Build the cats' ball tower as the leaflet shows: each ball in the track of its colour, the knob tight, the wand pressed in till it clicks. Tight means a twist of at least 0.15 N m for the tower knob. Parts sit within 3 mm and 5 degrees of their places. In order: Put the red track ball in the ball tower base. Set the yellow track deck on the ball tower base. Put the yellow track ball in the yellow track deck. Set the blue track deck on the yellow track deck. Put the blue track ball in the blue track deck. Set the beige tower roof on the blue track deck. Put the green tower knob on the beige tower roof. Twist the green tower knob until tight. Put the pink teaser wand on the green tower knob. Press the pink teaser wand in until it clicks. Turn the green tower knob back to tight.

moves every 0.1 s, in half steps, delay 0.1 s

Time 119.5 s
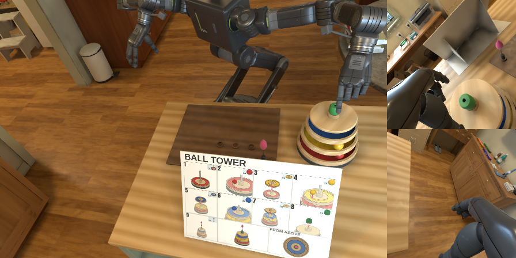C547 R419655507500600500425500434096t515488623i521606624m504606625r487607622l472604602e396624589 L585659412500600499547500588071t515512623i515394623m506457577r490460566l479461559e601637504

L495496503t500498501i500508502
L483498505500498502500t500492501i500512502
L464500508499494504500t500488501i500511501
L447504513499486508500t500487501i500511500
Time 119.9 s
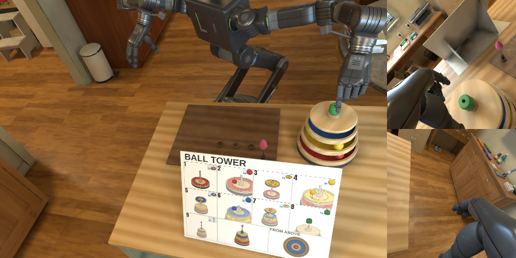C547 R419655507500600500425500434096t515488623i521606624m504606625r487607622l472604602e396624589 L583659412500600499547501589062t515508624i515404626m506457574r490460566l479461559e602637505

L436506517498478512500i500511500
L434508519497472518500i500511500
L436510517496468522500t500497498i500511500
L436514515498466522500t500492499i500511500
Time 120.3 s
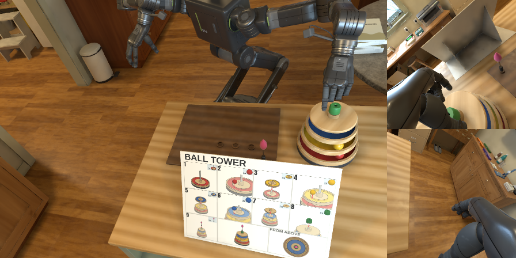C547 R419655507500600500425500434096t515488623i521606624m504606625r487607622l472604602e396624589 L572661414493600498535505594045t515496625i515417626m506457574r490460566l479461559e604635509

L439518514498466522500t500490500i500512500
L439522512498466522500t500489500i500506500e501476518
L441524510496466522500t500490500i500504500
L442528508496466522500t500490500
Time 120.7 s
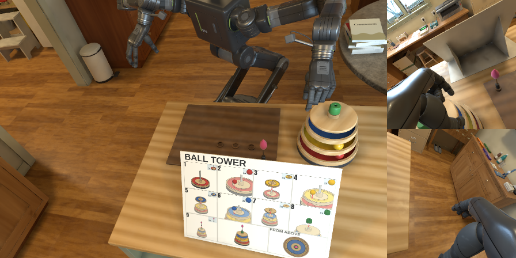C547 R419655507500600500425500434096t515488623i521606624m504606625r487607622l472604602e396624589 L557665416477597492508510599026t515484625i515430626m506457574r490460566l479461559e605630515

L444532506496468522500t500499500i500505499
L446536505498468522500t501491498i501513497m500500498r500500498l500500499
L451540501498466522500t500496500i499500500m500499500r500500501l500500501
L453546500498466522500t500493499i500503499r501500500l501500500
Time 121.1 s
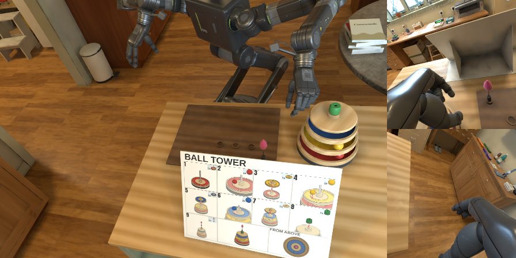C547 R419655507500600500425500434096t515488623i521606624m504606625r487607622l472604602e396624589 L546672417466593484484511598013t516475624i516438624m506457573r490460565l479461559e603627514

L458550497496466522500t499501501i499494501m500500501r500500501l500500501
L465554494496466522500
L469556490498466522500
L474558487498464522500
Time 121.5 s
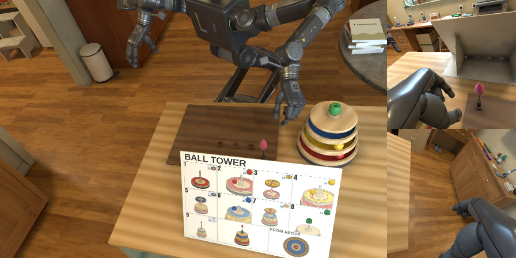C547 R419655507500600500425500434096t515488623i521606624m504606625r487607622l472604602e396624589 L538683415458587473460509591015t515475625i515433625m506456574r490460566l478461560e601631507

L478558486496466522500
L486556487497468520500
L490550488497472518500
L494538491498476514500
